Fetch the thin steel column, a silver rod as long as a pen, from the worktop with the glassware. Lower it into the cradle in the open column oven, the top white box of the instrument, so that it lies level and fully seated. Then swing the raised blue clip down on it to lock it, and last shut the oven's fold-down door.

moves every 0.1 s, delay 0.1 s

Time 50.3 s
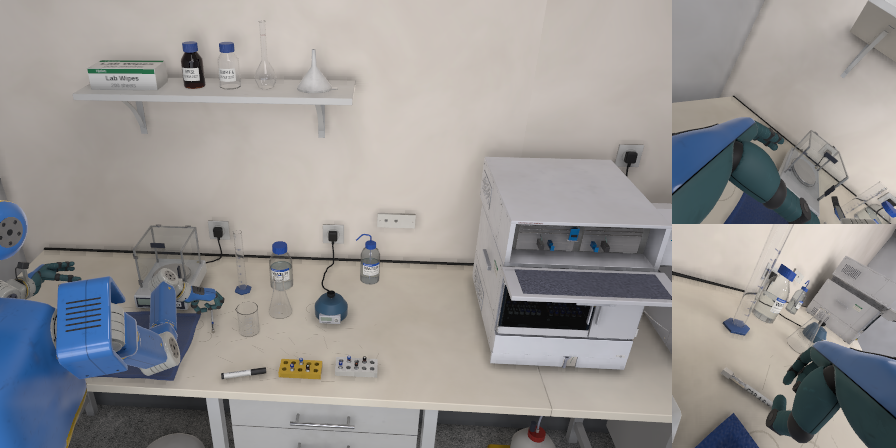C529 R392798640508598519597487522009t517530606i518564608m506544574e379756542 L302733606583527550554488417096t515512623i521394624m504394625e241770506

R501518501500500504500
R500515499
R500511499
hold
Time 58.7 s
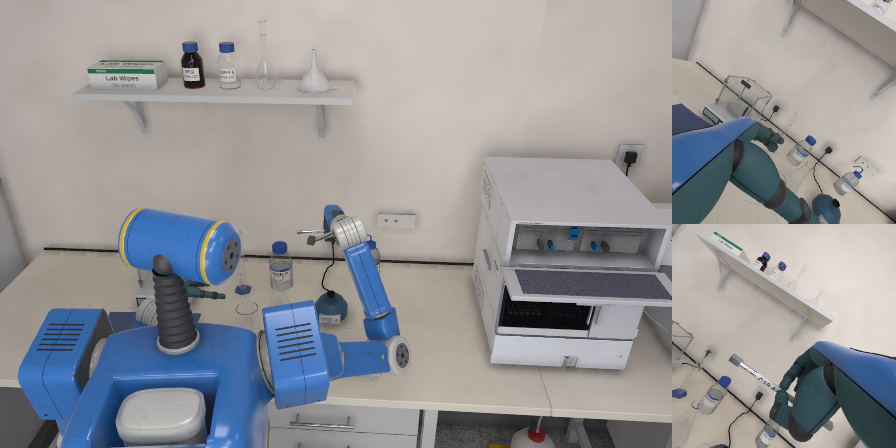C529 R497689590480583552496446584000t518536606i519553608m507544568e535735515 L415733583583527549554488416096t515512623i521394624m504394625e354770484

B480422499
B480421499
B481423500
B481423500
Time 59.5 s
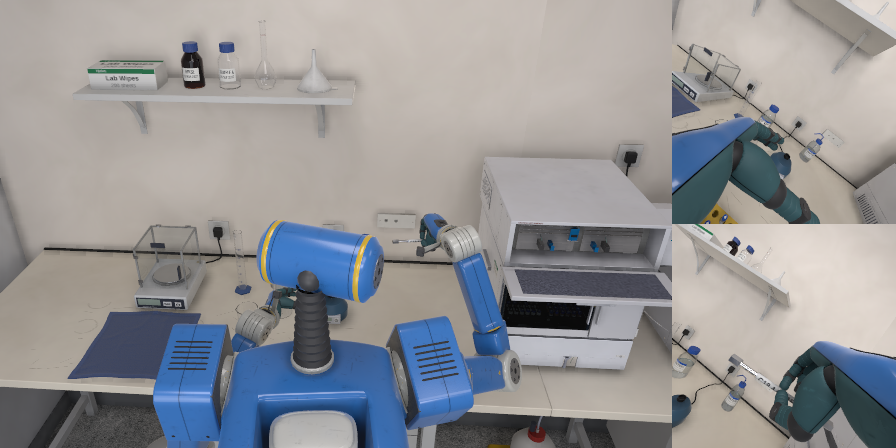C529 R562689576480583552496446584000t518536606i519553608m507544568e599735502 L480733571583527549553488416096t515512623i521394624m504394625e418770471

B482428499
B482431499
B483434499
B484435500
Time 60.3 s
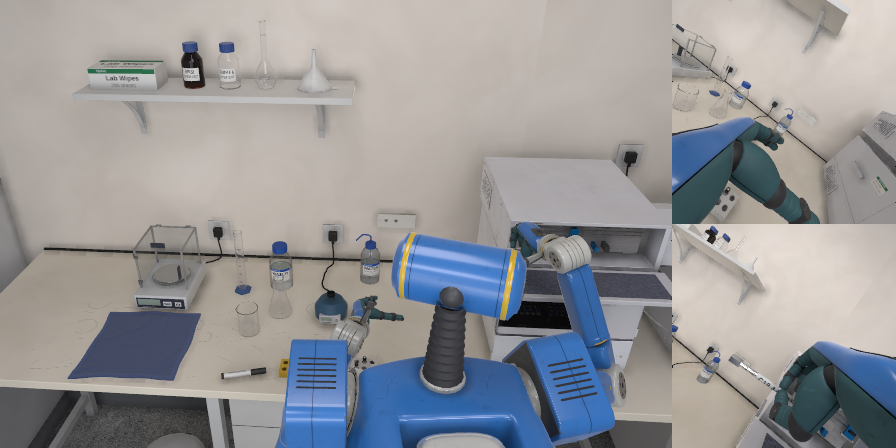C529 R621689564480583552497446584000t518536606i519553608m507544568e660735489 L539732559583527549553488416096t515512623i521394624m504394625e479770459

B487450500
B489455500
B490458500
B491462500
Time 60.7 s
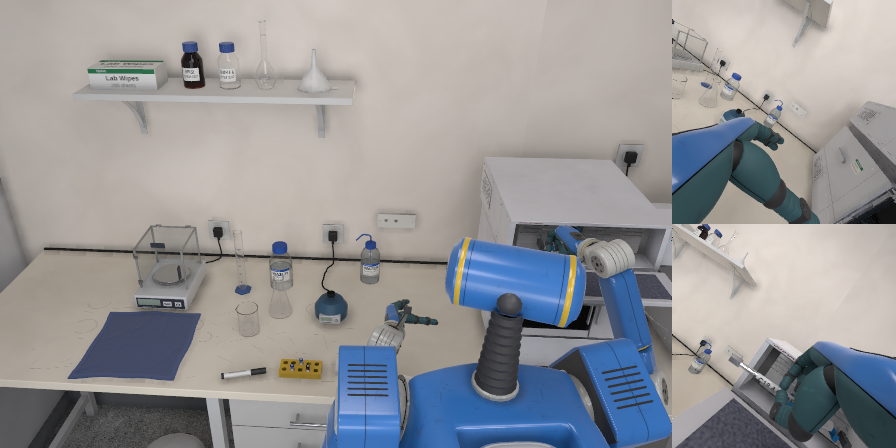C529 R639689560480583552497446584000t518536606i519553608m507544568e676735486 L558732555583527549553488416096t515512623i521394624m504394625e494770456

B491467500
B492471499
B494475499
B495479500
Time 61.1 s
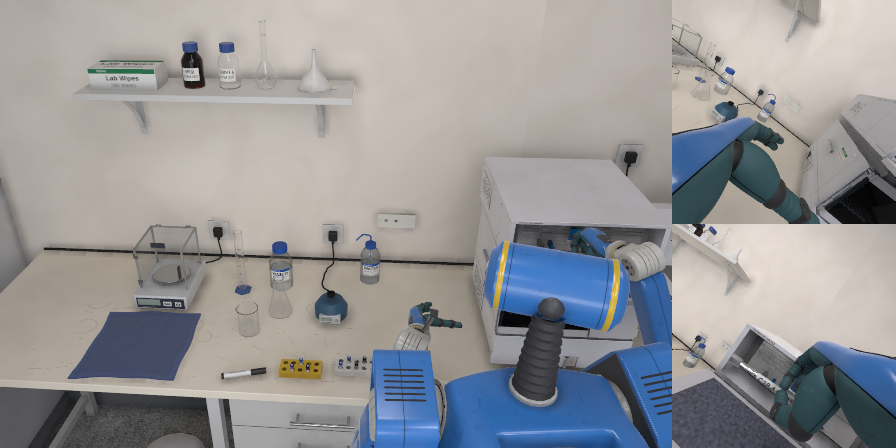C529 R655689557480583552497446584000t518536606i519553608m507544568e693735482 L573733552583527548553488416096t515512623i521394624m504394625e511770452

B496484500
B497488500
B498493500
hold
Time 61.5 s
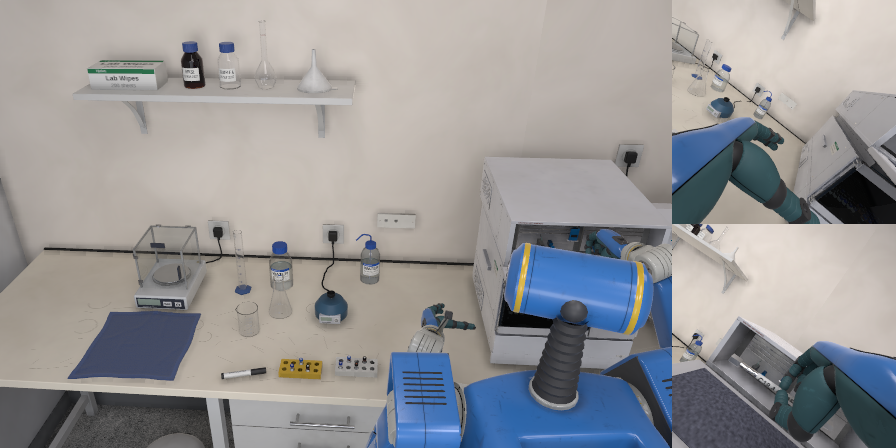C529 R661689556480583552497446584000t518536606i519553608m507544568e697735482 L579732550583527548553488416096t515512623i521394624m504394625e516770451

hold
hold
hold
hold
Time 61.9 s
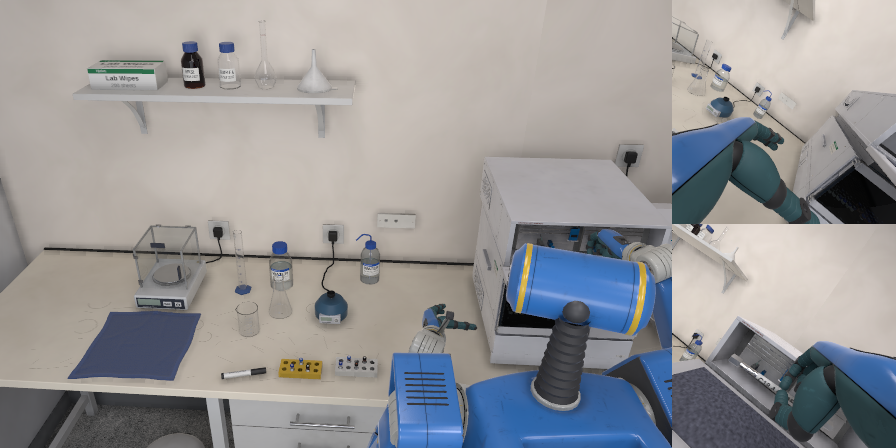C529 R661689556480583553497446584000t518536606i519553608m507544568e698735481 L579733550583527548553488416096t515512623i521394624m504394625e517770451

hold
hold
hold
hold
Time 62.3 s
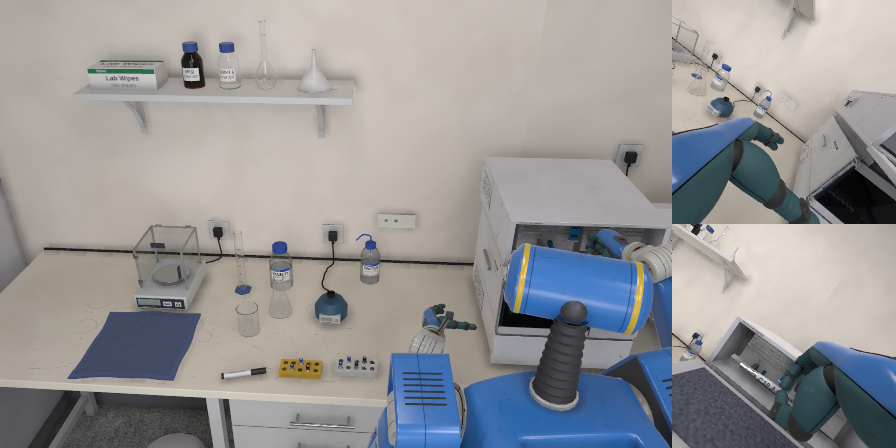C529 R661689556480583552497446584000t518536606i519553608m507544568e698735481 L579733550583527548553488416096t515512623i521394624m504394625e517770451

hold
R499499501502501500500
R500501504505502500500
R501504510510503500500
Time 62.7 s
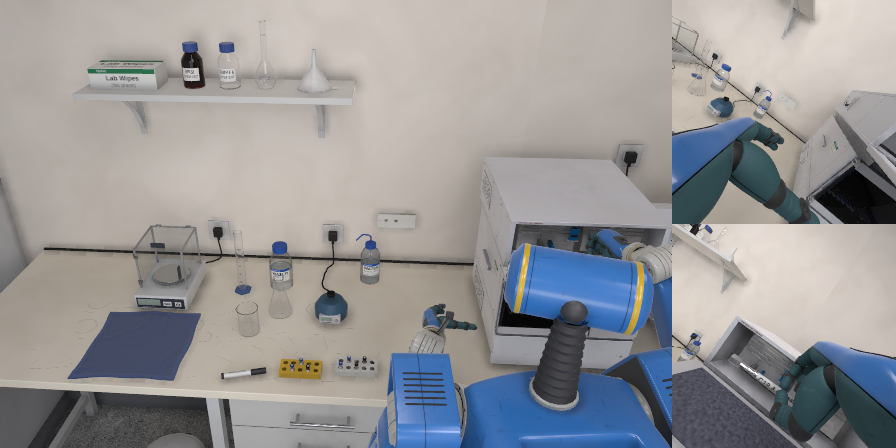C529 R661689556481582554498444583000t518536606i519553608m507544568e698736481 L579733550583527548553488416096t515512623i521394624m504394625e517770451

R502506515514505500500
R503507519517506500500
R503508521518506499500
R504509524518506499500
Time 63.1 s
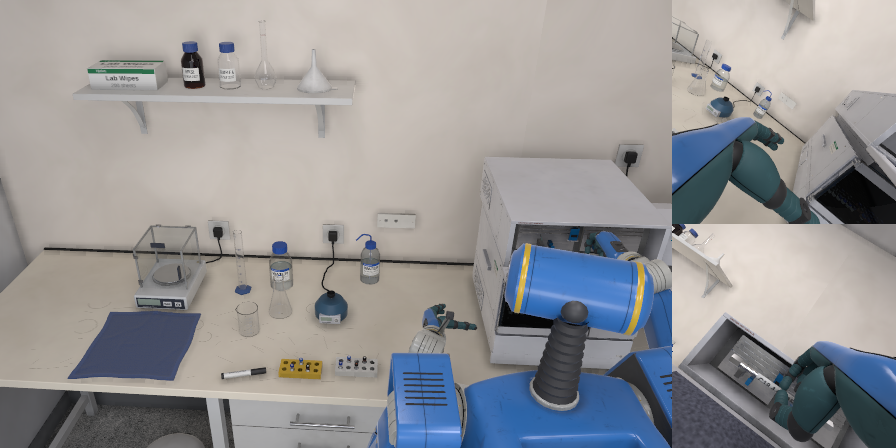C529 R663692564485570570502429571000t518536606i519553608m507544568e694744476 L580733550583527548553488416096t515512623i521394624m504394625e517770451

R504509528518506500500
R503508531515504500500
R502507533512502500500
R501505533509501499500
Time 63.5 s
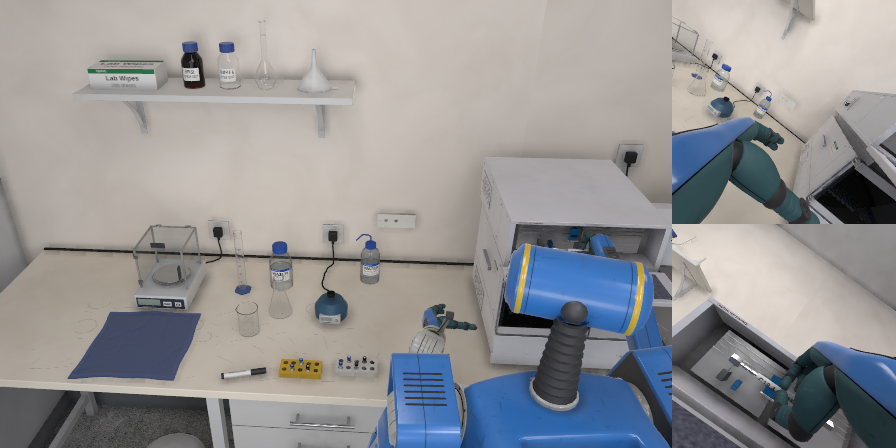C529 R665695576491553584506416553000t518536606i519553608m507544568e686754472 L579732550583527548553488416096t515512623i521394624m504394625e517770451

R501504532507501500500
R500502525504500500500
R500500516503500500500
R500499507
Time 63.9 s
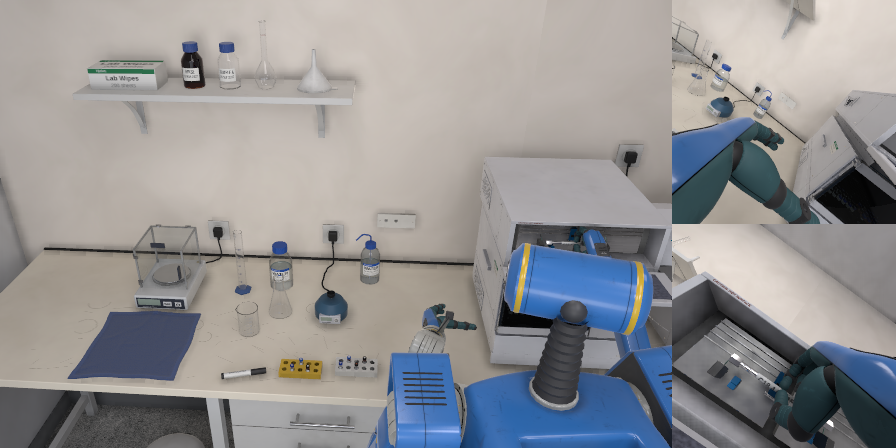C529 R666697589491546588506412546000t518536606i519553608m507544568e681754476 L579733550583527548553488416096t515512623i521394624m504394625e517770451

hold
hold
hold
hold
hold
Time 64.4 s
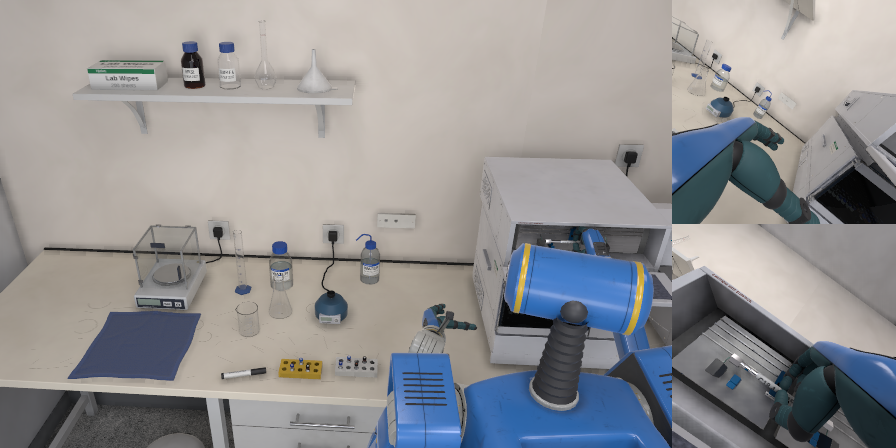C529 R666698590491545589506411545000t518536606i519553608m507544568e681754477 L579733550583527548553488416096t515512623i521394624m504394625e517770451

hold
R500497498
hold
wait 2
R500500501501499500500
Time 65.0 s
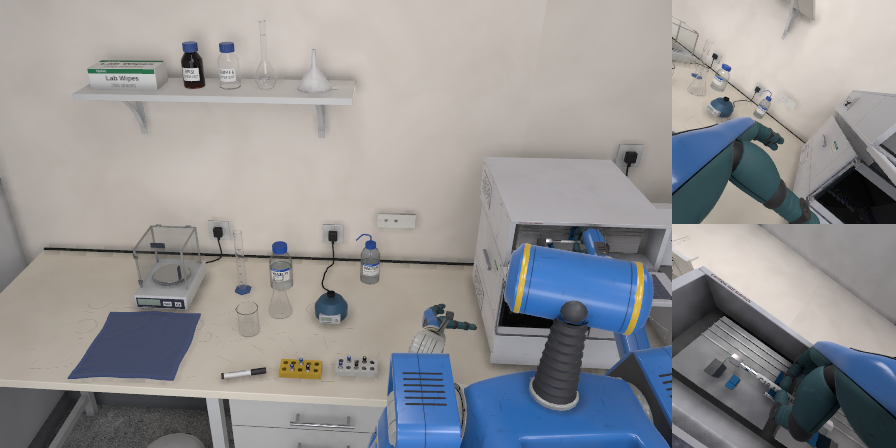C529 R667697590491545589506411545000t518536606i519553608m507544568e681753477 L579733550583527548553488416096t515512623i521394624m504394625e517770451

R501503503
R501506503500499501500
R499506501498499501500
R498506500497499500500
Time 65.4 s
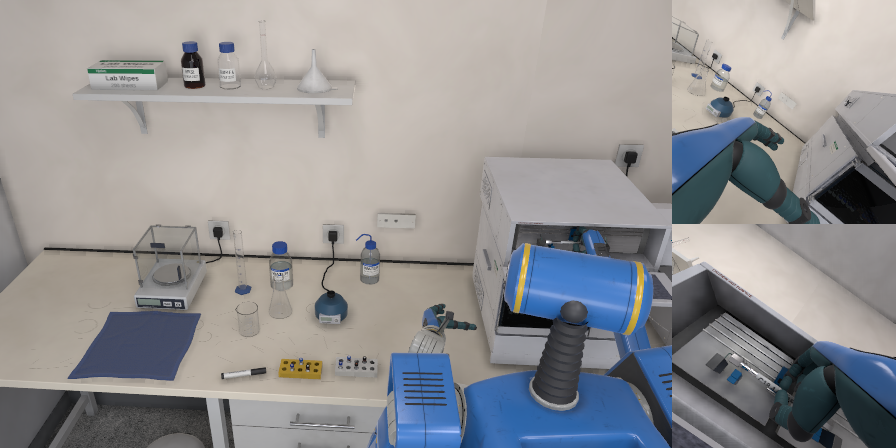C529 R667700592490545589506411546000t518536606i519553608m507544568e682753476 L579733550583527548553488416096t515512623i521394624m504394625e517770451

R499506499496500500500
R499507500
R499506501497500500500
R499502501498500500500
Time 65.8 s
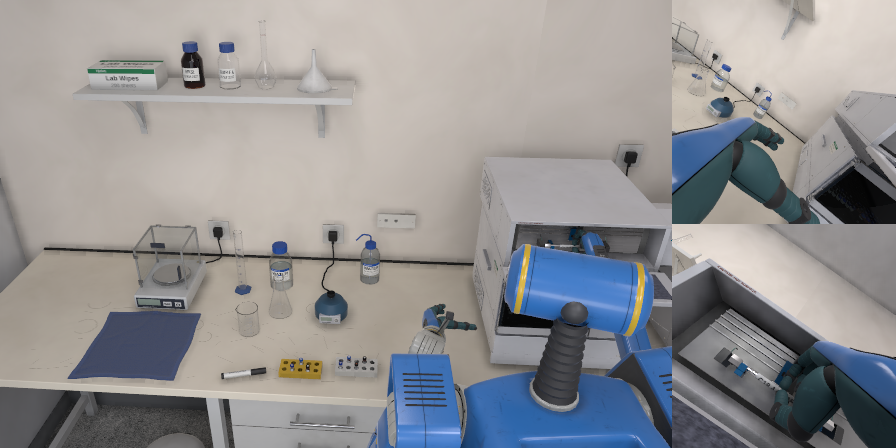C529 R667702591489548587506413549000t518536606i519553608m507544568e682754476 L579732550583527548553488416096t515512623i521394624m504394625e517770451

hold
hold
Rt500502499i500498499
Rt500501500i500499500
R500499500t500499500i500501500
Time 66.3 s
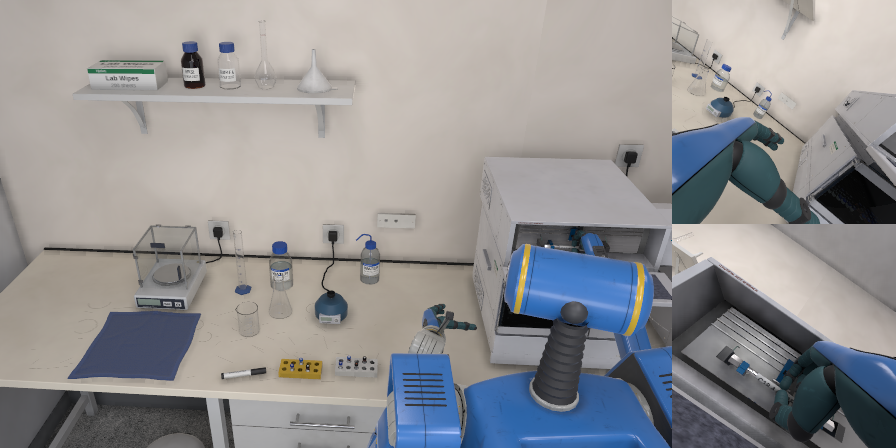C529 R667702591489549587506413550000t518536606i519553608m507544568e682753476 L579732550583527548553488416096t515512623i521394624m504394625e517770451

Rt500497500i500504500
Rt500494502i499506500
Rt500493500i499510500m500500502
Rt500498500i498511501
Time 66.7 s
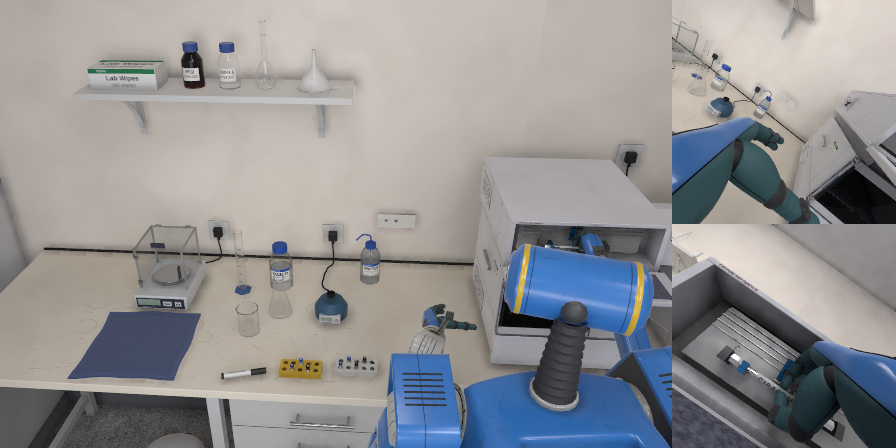C529 R667703591489549586506414550002t518532607i519554607m507544568e682754475 L579732550583527548553488416096t515512623i521394624m504394625e517770451

Rt500501499i498511501m500500502
Ri498510502m500500502
Ri498509502m500500502
R500498502i498509503m500500502
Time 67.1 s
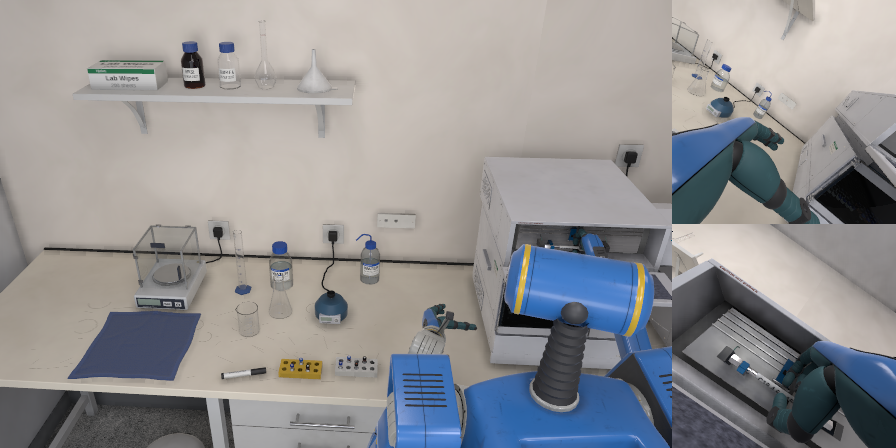C529 R667702590489549587506413549006t518532606i518563606m507544571e682754475 L579732550583527548553488416096t515512623i521394624m504394625e517770451

R500499502m500500502
R500499500i499504502m500500503
R500498499i499502502
R500496496t500505500i500498501
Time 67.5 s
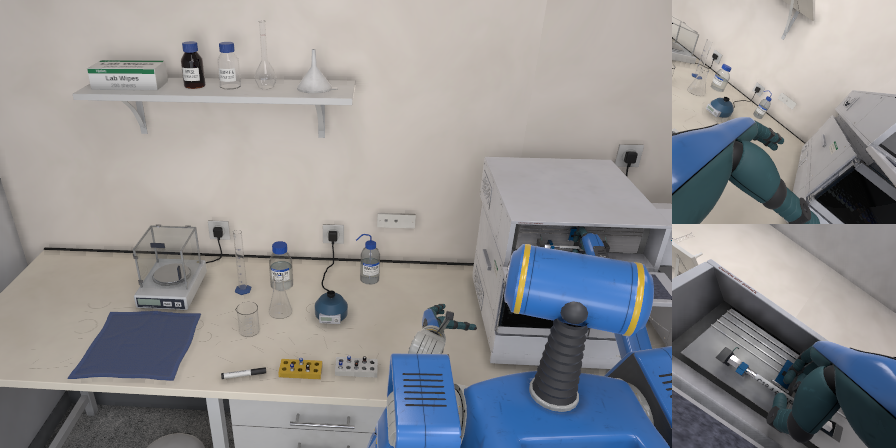C529 R667702590489549587506413550008t518532606i517567608m507543574e682754475 L579732550583527548553488416096t515512623i521394624m504394625e517770451

R501493490500499497500t500504500i500496500
R501489485500498493500i501494499
R500488485501496487500i501494499
R498488488502494481500i501495500
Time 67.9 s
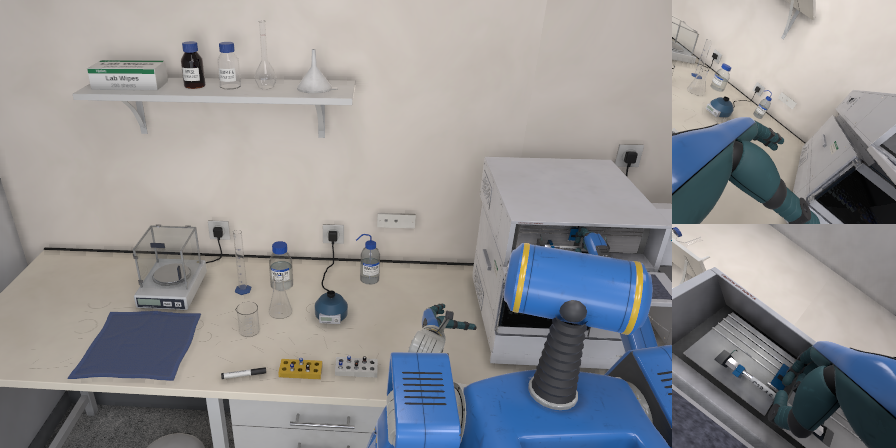C529 R667700587491550586500413550002t518536606i518562608m507543574e686753474 L579733550583527548553488416096t515512623i521394624m504394625e517770451

R497489490503492474500i501495500
R497488489504491470500t500495500i500495500
R497487489504491468500i500495500
R496487489504490467500t500496500i500495500
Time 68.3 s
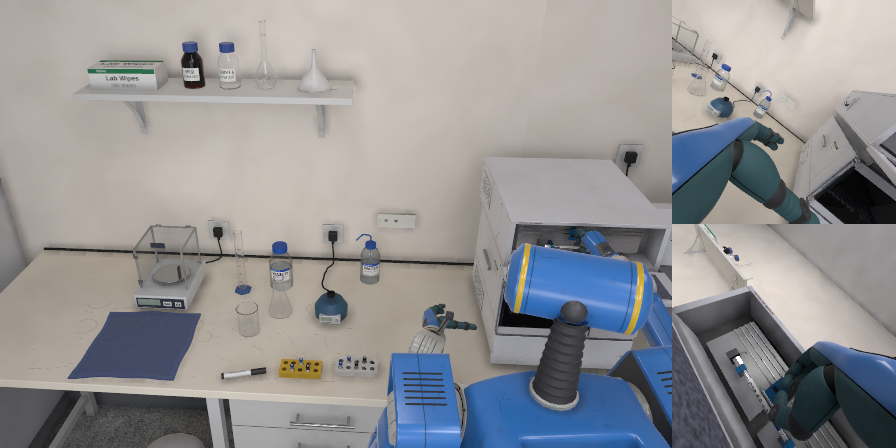C529 R667696583500548588463418544001t518534606i519556608m507543574e703741469 L579733550583527548553488416096t515512623i521394624m504394625e517770451

R496487490505490466500t500502499i500498499
R496489493506491466500t501511496i502492495m500500498
R496491496508491466500t500504500i500498500m499500500
R496492500510492467500t500503501
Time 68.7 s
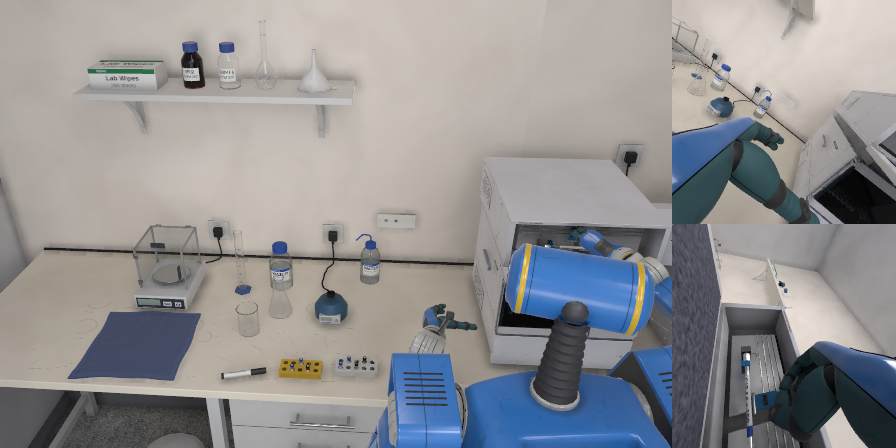C529 R666691580510539592424443532000t518537604i520550606m507544574e719716463 L580732550583527548553488416096t515512623i521394624m504394625e517770451

R497493501511492468500t500502502i499501502m500500501
R497494501510492469500
R499494500508493474500t500504500
R500494500507495479500t500502499i500498499e497459498
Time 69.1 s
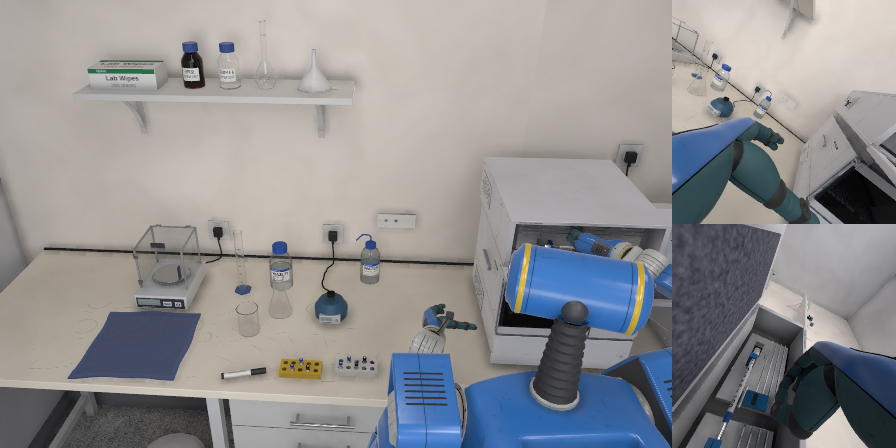C529 R665689582513520597404480517000t518539607i519551608m506543574e723691460 L579733550583527548553488416096t515512623i521394624m504394625e517770451

R499497499506496483500t500505497i501494497m500500497e496471499
R499498499505496484500t500502498i500497498e495479501
R499497500505496483500m500500497
R498497500505496484500i500498499m500500497
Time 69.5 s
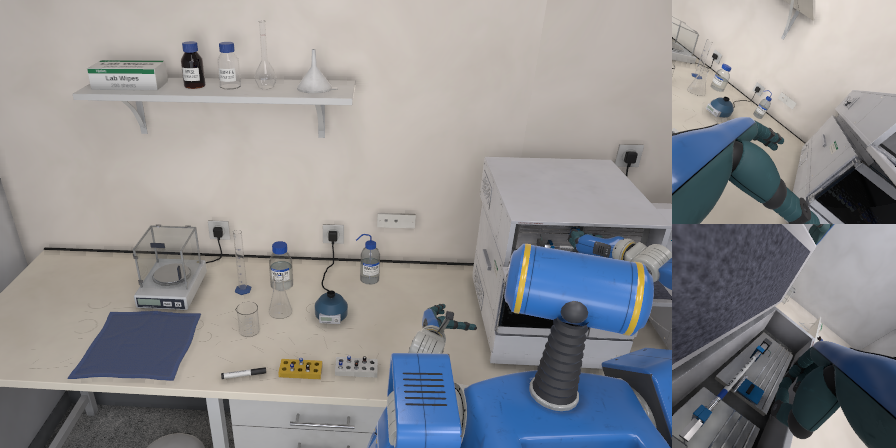C529 R666686582511508599401505510000t517539606i519550608m507544571e722676459 L579733550583527548553488416096t515512623i521394624m504394625e517770451

R497498499504496488500m500500497
R498498499502498492500i500499499
R498498499501499496500t500502499
hold
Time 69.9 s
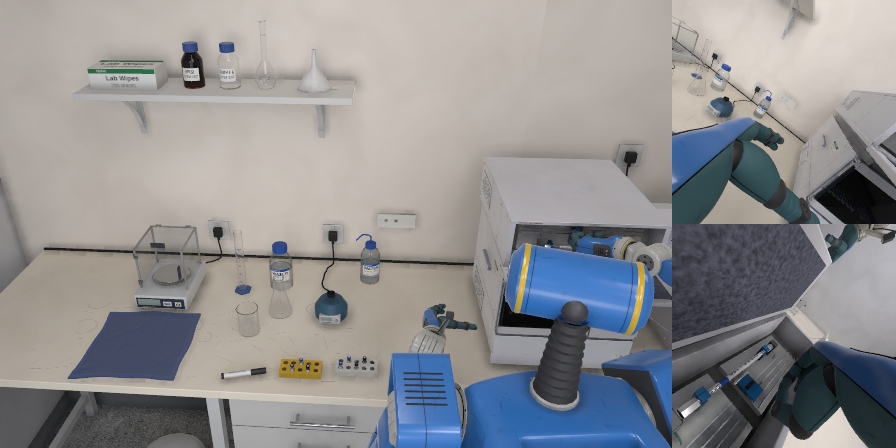C529 R666686583508504600402517507000t517539606i519551608m507544569e722679460 L580733550583527548553488416096t515512623i521394624m504394625e517770451

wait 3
Rt501501499
R499498500
R499498505
R499499513
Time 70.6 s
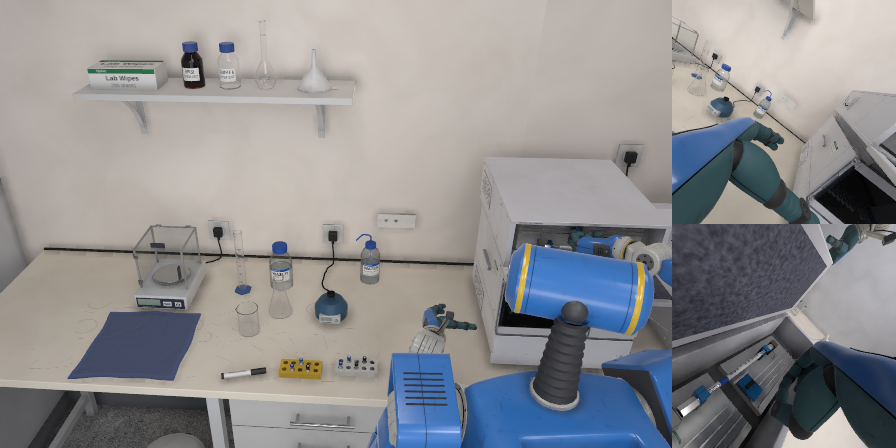C529 R666686583508504600402517507000t518539606i519551607m507544569e722679460 L580733550583527548553488416096t515512623i521394624m504394625e517770451

R499499522
R500499529
R500499529
R500500522
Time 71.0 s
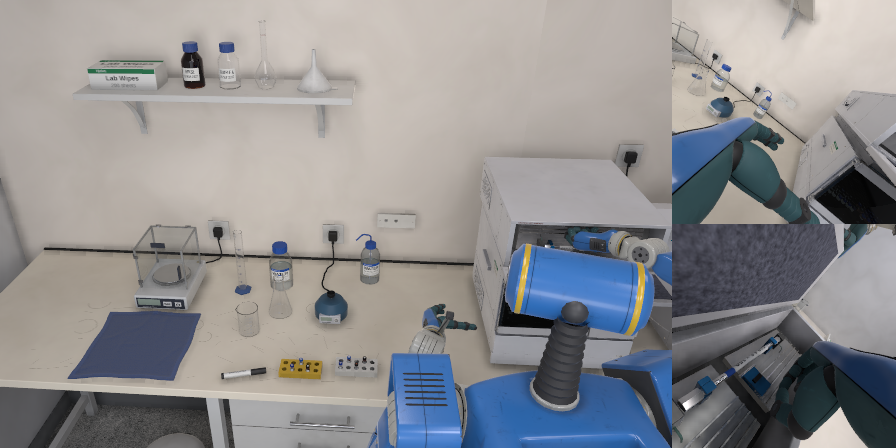C529 R666686591508504600402517507000t518539606i519551607m507544569e720685468 L579732550583527548553488416096t515512623i521394624m504394625e517770451

R500501510
R499502499499500500500
R499504491498500500500
R499505488496500500500
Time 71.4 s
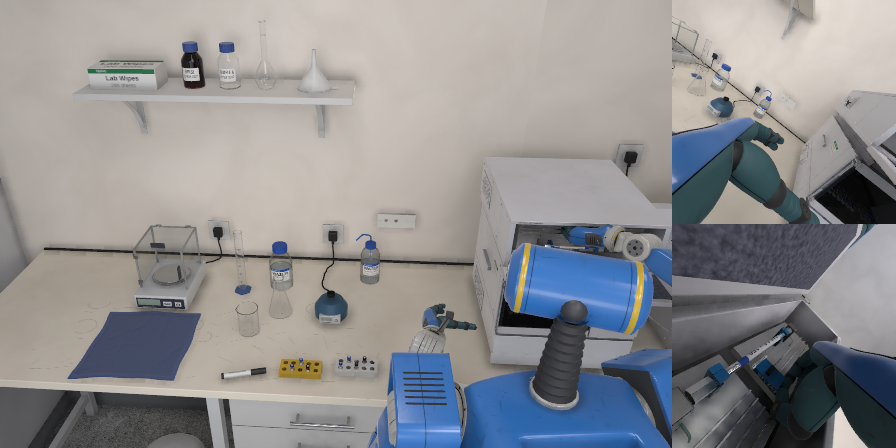C529 R667687597507504600402517507000t518539606i519551607m507544569e718689473 L579733550583527548553488416096t515512623i521394624m504394625e517770451

R498509487494500500500
R498512488492500500500
R498515489489500500500
R499513491489500500500
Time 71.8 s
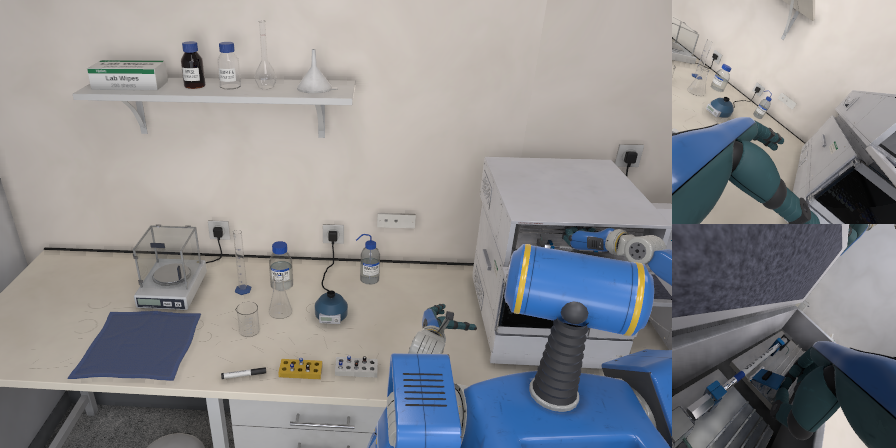C529 R666691592507513599402517505000t518539606i519551607m507544569e719686469 L579732550583527548553488416096t515512623i521394624m504394625e517770451

R499512492489500500500
R498510493490500500500
R498506495492500500500e498495503
R498505497495500500500
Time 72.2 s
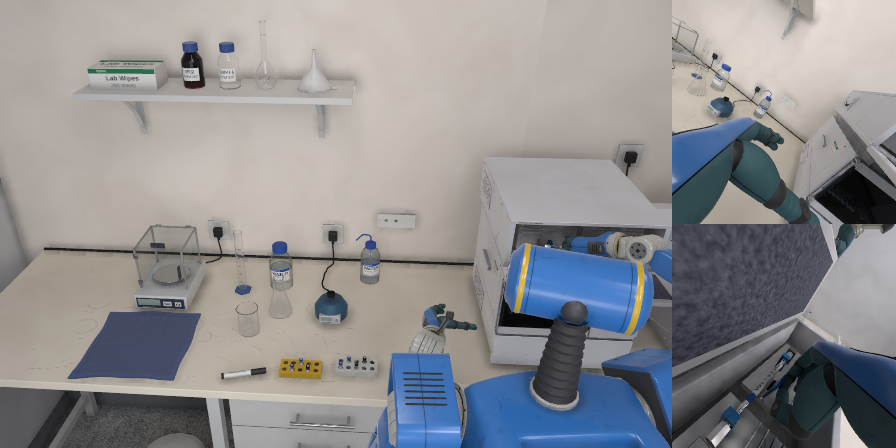C529 R666696590507526596402517503000t518539606i519551607m507544569e719685469 L579733550583527548553488416096t515512623i521394624m504394625e517770451

R499502498497500500500
hold
hold
hold
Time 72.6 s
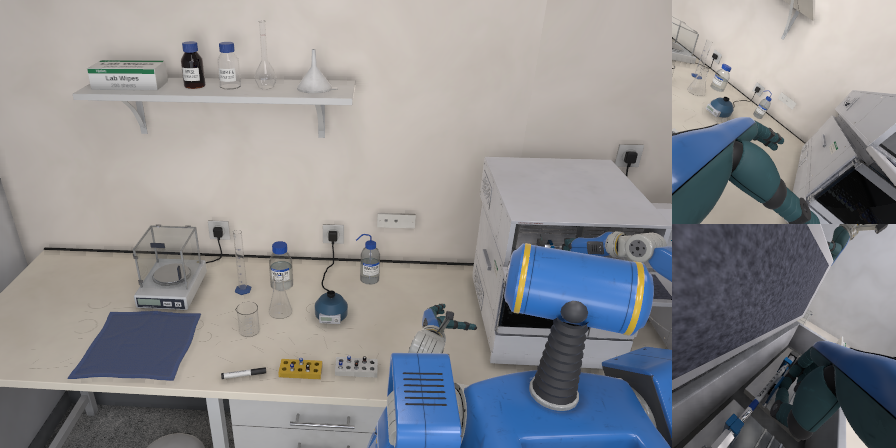C529 R666698589507531595401517502000t518539606i519551607m507544569e719683470 L579732550583527548553488416096t515512623i521394624m504394625e517770451

Re500508502
Re500517503
Re499525506
Re499527506
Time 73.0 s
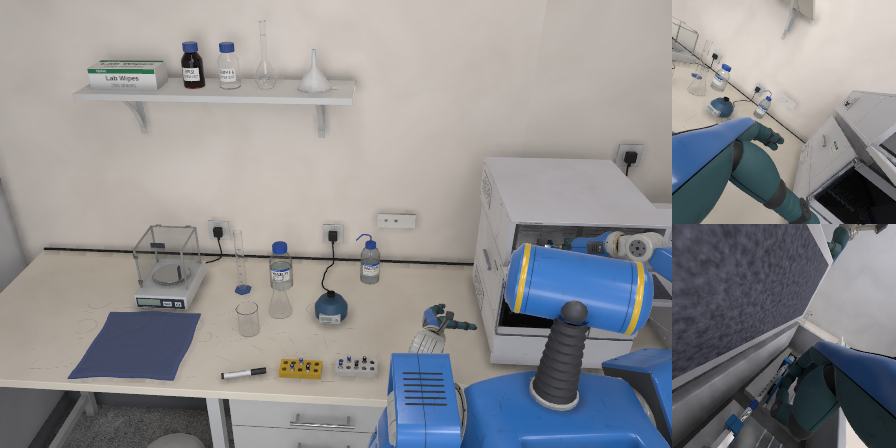C529 R666698589507531595401517502000t518539606i519551607m507544569e719689471 L579733550583527548553488416096t515512623i521394624m504394625e517770451

Re496529506
Re495531507
Re493533508
Re491535509
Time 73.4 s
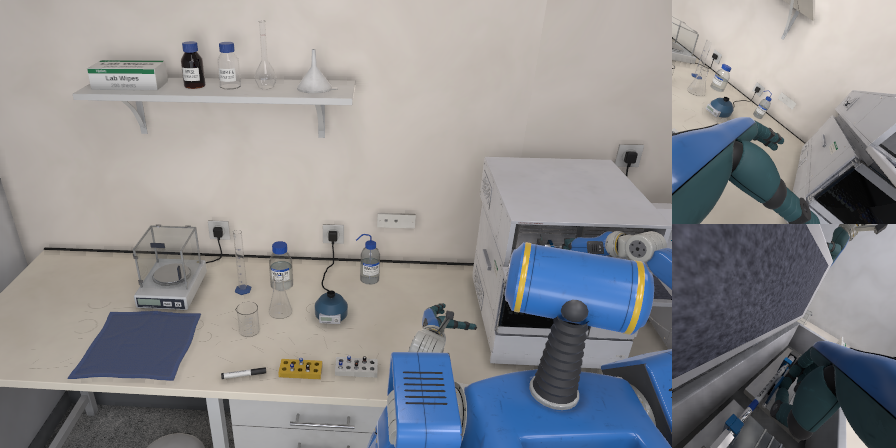C529 R666698589507531595401517502000t518539606i519551607m507544569e718697473 L579732550583527548553488416096t515512623i521394624m504394625e517769451

R499500499500500500500e488536510
Re485536511
R499498494501500500500e487531507
R499495488e495519499
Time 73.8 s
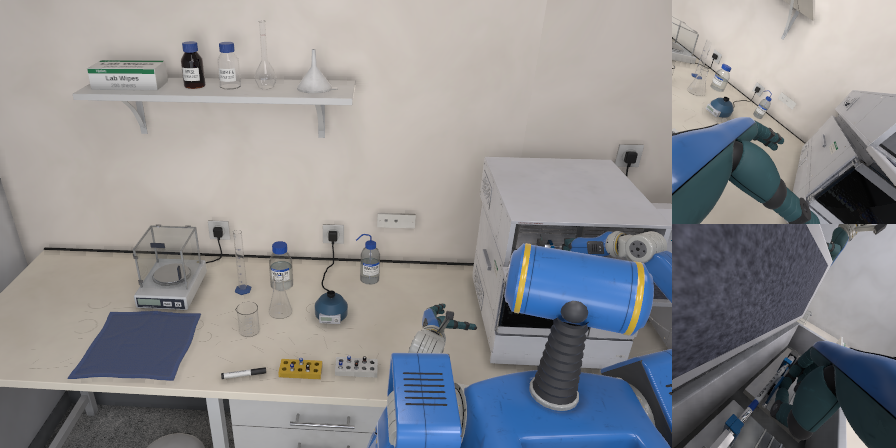C529 R666698589507531595401517502000t518539606i519551607m507544569e712713477 L579732550583527548553488416096t515512623i521394624m504394625e517769451

R503494475503500500500
R510494461505500499500
R517497449506500499500
R520500444505500500500
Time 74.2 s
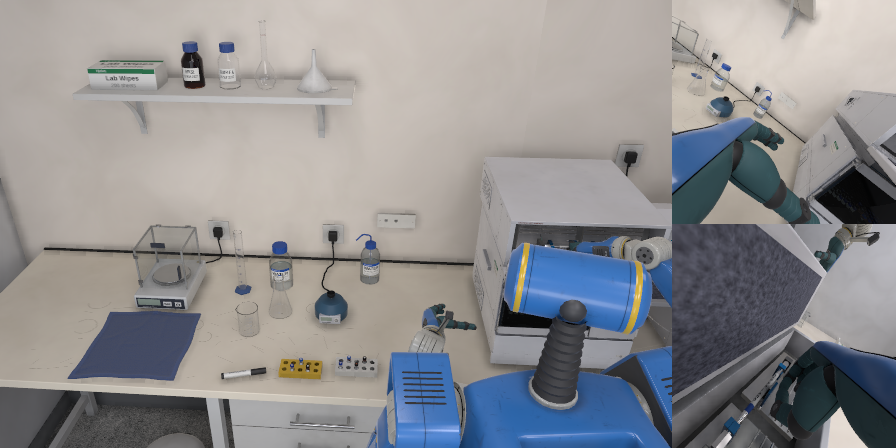C529 R668696578507527596402517502000t518539606i519551607m507544569e718717465 L579733551583527548553487416096t515512623i521394624m504394625e517770451

R521502443505500500500
R521504444506500500500
R521504444506500500500
R521504444506500500500
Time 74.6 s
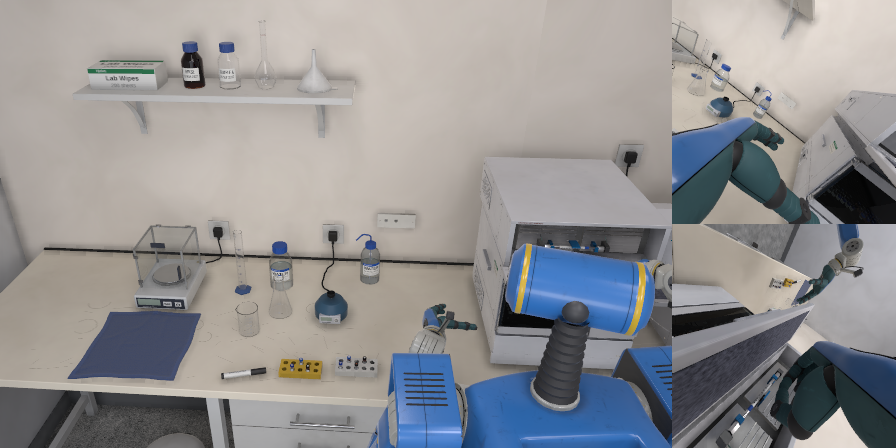C529 R677698556507519598402517504000t518539606i519551607m507544569e721725441 L580732550583527548553488416096t515512623i521394624m504394625e517770451

R520508445507500499500
R520517447509501499500
R516532459512501499500
R509547476515500499500
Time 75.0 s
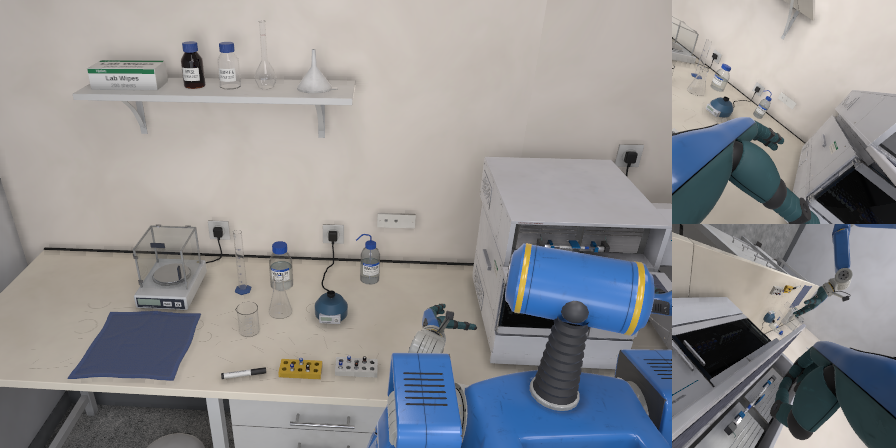C529 R684701536507511599402518505000t518539606i519551607m507544569e715737424 L579732550583527548553488416096t515512623i521394624m504394625e517769451

R504553499516500499500
R502550518515500499500
R501530534510500499500
R501507542
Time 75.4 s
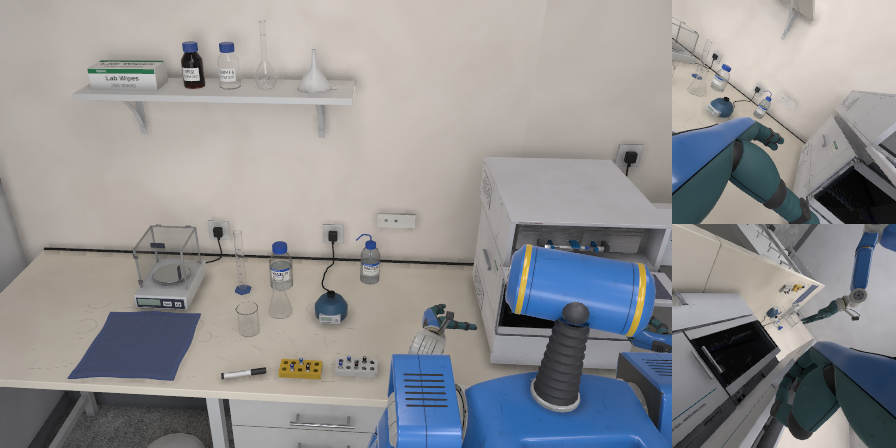C529 R687720534507489599402517509000t518539606i519551607m507544569e695757415 L579732550583527548553488416096t515512623i521394624m504394625e517769451

R501484534
R501471517
R500462504498500500500
R499456502498500500500
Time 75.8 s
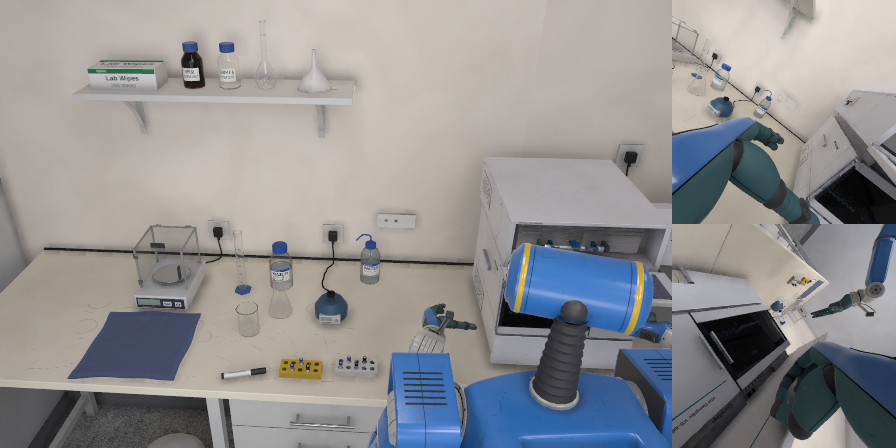C529 R688716547507486599402517509000t518539606i519551607m507544569e700756429 L580733551583527548553488416096t515512623i521394624m504394625e517770451

R499455507497500500500m500500499
R499455513496500500500
R500456520495500500500
R500459526496500500500
